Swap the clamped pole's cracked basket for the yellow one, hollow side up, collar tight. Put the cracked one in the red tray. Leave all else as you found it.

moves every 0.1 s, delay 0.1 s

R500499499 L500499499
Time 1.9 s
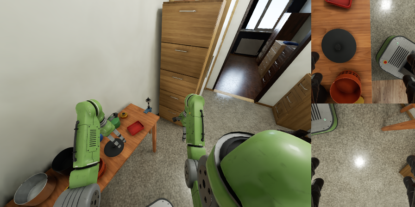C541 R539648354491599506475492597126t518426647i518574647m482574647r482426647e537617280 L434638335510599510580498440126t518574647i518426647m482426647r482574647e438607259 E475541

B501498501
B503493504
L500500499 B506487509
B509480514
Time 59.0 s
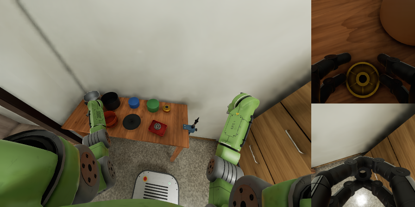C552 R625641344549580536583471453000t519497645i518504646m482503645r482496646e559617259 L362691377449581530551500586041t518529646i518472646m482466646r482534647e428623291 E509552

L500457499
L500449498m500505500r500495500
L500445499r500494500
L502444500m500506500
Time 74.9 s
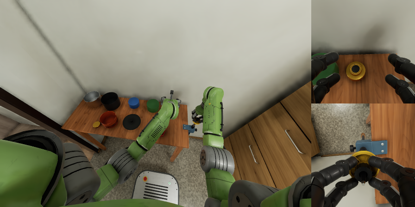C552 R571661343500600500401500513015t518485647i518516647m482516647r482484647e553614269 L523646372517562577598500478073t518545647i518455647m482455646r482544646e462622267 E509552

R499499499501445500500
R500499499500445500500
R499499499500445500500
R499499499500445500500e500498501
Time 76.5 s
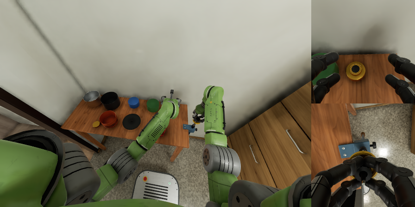C552 R570660343500600500596500473000t519494647i518508648m482508647r482492647e553606268 L523644372517562577598500478073t518545647i518455647m482455646r482544646e462621267 E509552

R499499499500524500500t500508495i500488493m500488495r500511494
R499499499501544500500t499507497i500490495m500491496r500508496
R500499499501554500500m500491496r500508496
R500499499500555500500t499508497i500489496m500490496r500509496
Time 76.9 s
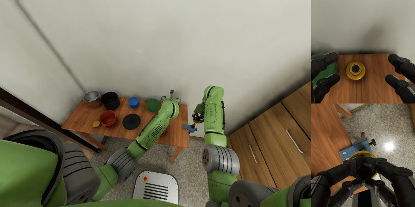C552 R570660343500600500580500441000t519495646i518506646m482506646r482494646e553608268 L523644372517562577598500478073t518545647i518455647m482455646r482544646e462621267 E509552

R499499499499555500500t500507497i500490496m500489495r500510495
R499499499500555500500t500508496i500490495m500488495r500511495
R499499499500555499500i500489495r500512495
R499499499499555500500m500487494
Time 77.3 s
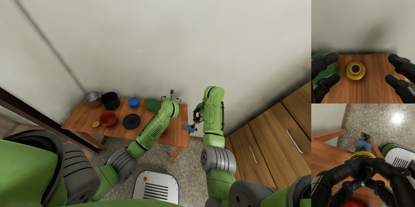C552 R571660343500600500510500400000t519497646i518504645m482506646r482494645e553613269 L523644372517562577598500478073t518545647i518455647m482455646r482544646e462621267 E509552

R499499500500555500500i500489495
R499499500500555500500
R499499499500554500500t499508496
R499499499500555500500
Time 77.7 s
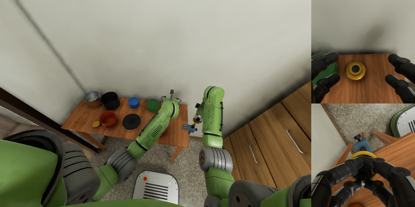C552 R570660343500600500433500426000t519497646i518504646m482503645r482497645e553617270 L523644372517562577598500478073t518545647i518455647m482455646r482544646e462621267 E509552

R500499499499555500500
R499499499499555500500e501501503
R499499499500555500500e500498501
R499499499500555500500e500499500
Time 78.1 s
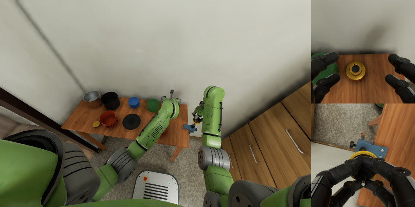C552 R570661343500600500400500500000t519497646i518504646m482503645r482497645e553621271 L523645372517562577598500478073t518545647i518455647m482455646r482544646e462621267 E509552

R500499499500555500500e500499501
R499499499500555500500
R499499499500555500500e501502502
R499499499500555500500e500498501 Le500500501
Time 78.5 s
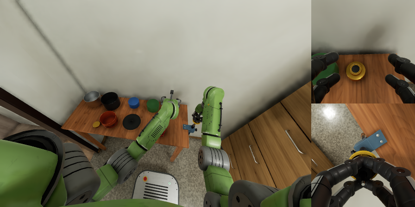C552 R571661343500600500433500574000t519497646i518504646m482503645r482497645e553621271 L523645372517562577598500478073t518545647i518455647m482455646r482544646e462621267 E509552

R499499499500555500500e500498501
R499499499500555500500e500500502
R499499499500555500500e500501502
R499499499500555499500e500501502
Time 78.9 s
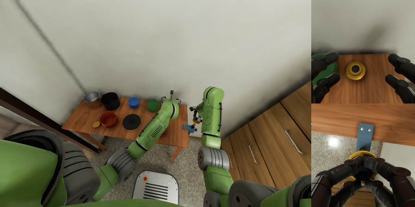C552 R570661343500600500510500599000t519497646i518504646m482503645r482497645e553621271 L523645372517562577598500478073t518545647i518455647m482455646r482544646e461621267 E509552

R499499499500555499500
R499499499500551500500
R499498499500532500500
hold
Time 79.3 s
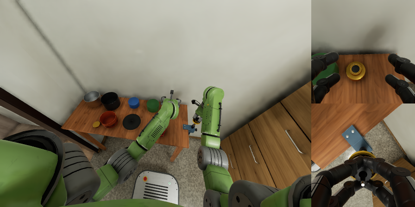C552 R571661343500600500579500561000t519497646i518504646m482503645r482497645e554623272 L523645372517562577598500478073t518545647i518455647m482455646r482544646e462621267 E509552

Rt499507497i500491495m500492496r500507496
R499499499500500500500t499506497i500493496m500494497r500505497
Rt499505498
Ri500493497m500494498
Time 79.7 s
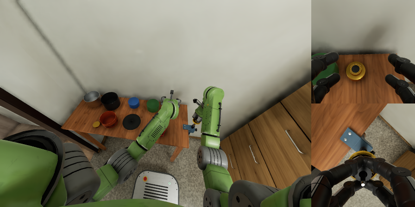C552 R570661343500600500585500553000t519497646i518504645m482503645r482497645e553624272 L523645372517562577598500478073t518545647i518455647m482455646r482544646e462621267 E509552

R499498499500499500500t499501499i500497499m500498499r500501499
Rt499493500i500505500m500506501r500494501
R499499499500499500500t499488501i500511501m500512502r500489502
R499499499501494500500t499487501i500512501m500513502r500488502
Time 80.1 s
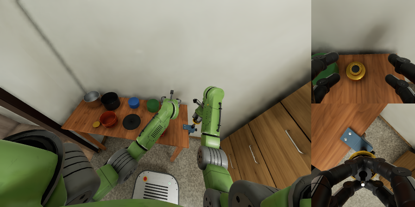C552 R570661343500600500584500554000t519496646i518505645m482504645r482496645e553624272 L523645372517562577598500478073t518545647i518455647m482455646r482544646e461621267 E509552

R499499499501475500500t500490501i500511502m500512502r500489502
R500499499500456500500t500496500i500505501m500505500r500495500
R499500499500447500500t500501500i500501500m500501500r500499500
R499499499500445500500t500502500i500499500m500498500
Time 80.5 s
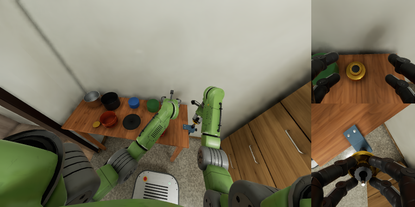C552 R571661343500600500560500580019t518483647i518517647m482517647r482483647e554622272 L523645372517562577598500478073t518545647i518455647m482455646r482544646e462621267 E509552

R499499499500446500500r500501500
R500499499500446500500i500499500
R500499499500445500500
R499500499500445500500
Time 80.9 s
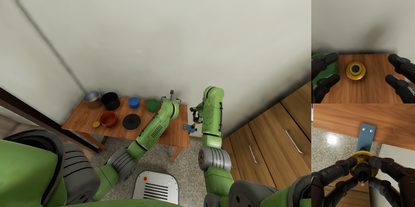C552 R571661343500600500481500598016t518485647i518516647m482516647r482484647e553619271 L523645372517562577598500478073t518545647i518455647m482455646r482544646e462621267 E509552

R499499499501445500500
R499499499501445500500
R499499499500445500500
R500499499500445500500
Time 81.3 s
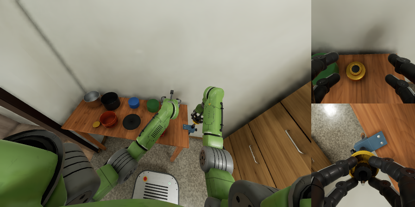C552 R570661343500600500415500552016t518485647i518516647m482515647r482484647e553615269 L523645372517562577598500478073t518545647i518455647m482455646r482544646e462621267 E509552

R499500499500445500500
R499500499500445500500
R499499499500445500500
R500499499501445500500
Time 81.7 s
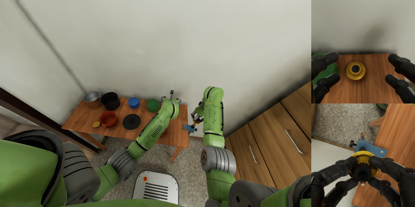C552 R570661343500600500404500471016t518485647i518516647m482515647r482484647e553611269 L523645372517562577598500478073t518545647i518455647m482455646r482544646e462621267 E509552

R499499499501445500500
R500499499500446500500e500497500
R500499499500446500500e500501501
R499499499500445500500e500501501
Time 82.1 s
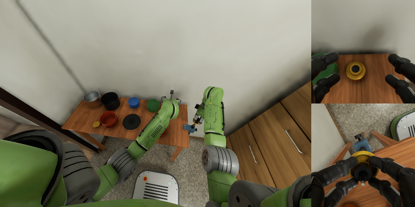C552 R571661343500600500457500410016t518485647i518516647m482515647r482484647e553608269 L523645372517562577598500478073t518545647i518455647m482455646r482544646e462621268 E509552

R499499499501445500500e500501500
R499499499501445500500t500503500i500497500m500496500r500503500e500500500
R499499498500445500500t500505500i500495500m500494500r500505500e500500501
R499499499500445500500t500505500i500495500m500494500r500505500e500501502
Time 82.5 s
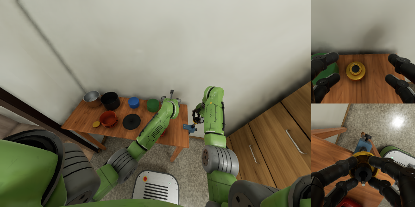C552 R570661343500600500538500408015t518485647i518516647m482515647r482485647e553608268 L523645372517562577598500478073t518545647i518455647m482455646r482544646e462621267 E509552

R500500499500445500500t500505500i500495500m500494500r500505500
R500499499500449500500t500505500i500495500m500494500r500505500
R499499499500469500500t500505500i500495500r500505500
R499499499t500504500i500494500r500506500
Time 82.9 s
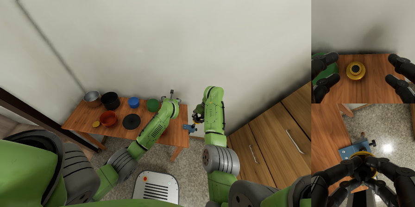C552 R571660343500600500593500464002t519492647i518510647m482508647r482490647e553607268 L523644372517562577598500478073t518545647i518455647m482455646r482544646e462621267 E509552

R499499499501500500500t500504498i500494497m500493497r500506497
R500499499501506500500t500508496i500488494m500487494r500512494
R500499499500524500500t499510495i500485492m500484492r500515493
R499499499500544500500t499511495i500485493
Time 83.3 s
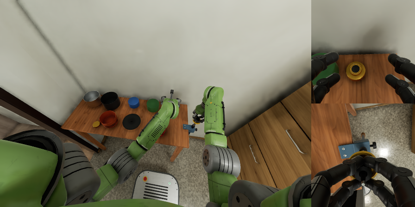C552 R571660343500600500595500469000t519494647i518507647m482506647r482493647e553607268 L523644372517562577598500478073t518545647i518455647m482455646r482544646e462621268 E509552

R499499499500554500500
R499499499500555500500
R499499499500555500500t499508496
R499499499500555500500
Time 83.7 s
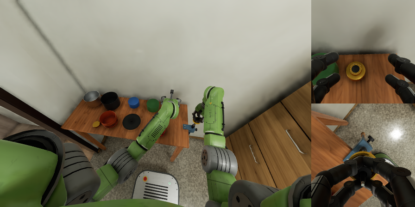C552 R571660343500600500549500413000t519497646i518504645m482503646r482497646e553611269 L523644372517562577598500478073t518545647i518455647m482455646r482544646e462621267 E509552

R499499499499555500500i500489495r500511494
R499499500499555500500
R499499500500555500500
R499499499500555499500
